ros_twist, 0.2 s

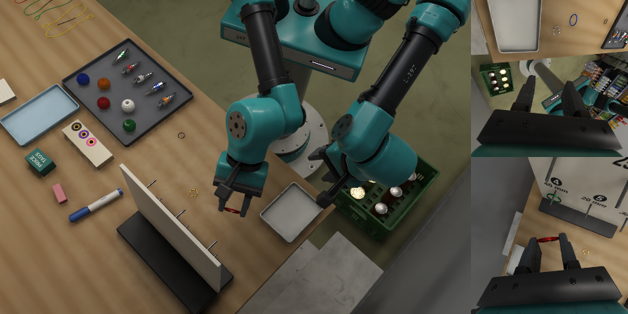R 808 71 175, 51 4 -86, 14 -99 3, 34. L 637 215 158, -21 -48 -85, -35 -77 52, 47. Camera 1118 165 972, -45 -15 -88, -38 92 4

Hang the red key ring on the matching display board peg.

right_twist: {linear: {x: 0.071, y: 0.021, z: 0.011}, angular: {x: -0.05, y: -0.22, z: -0.68}}
right_gripper: {position: 0.000}
left_twist: {linear: {x: -0.061, y: 0.080, z: -0.002}, angular: {x: 0.66, y: -0.31, z: 0.00}}
left_gripper: {position: 0.047}
